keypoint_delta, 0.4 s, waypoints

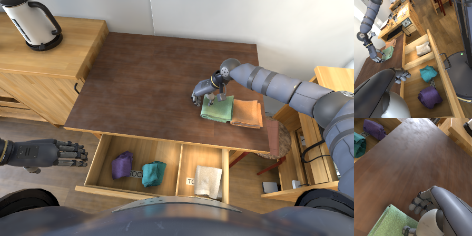R 122 659 424, 21 98 -6, -95 22 23, 33, tips 15 23 124, 21 71 125, 4 71 125, -12 72 122, -28 74 110. L -350 533 116, 0 100 0, -98 0 -18, 96, tips 15 22 118, 21 -115 119, 4 -115 120, -12 -116 116, -28 -113 96. Base. Head 0 62. Camera 1496, 0 88 47, 100 0 0

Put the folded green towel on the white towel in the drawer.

R500514500504500500496501502t500500500i500500500m500500500r500500500l500500500 L500500500t500500500i500501500m500499500r500500500l500500500 B500500500
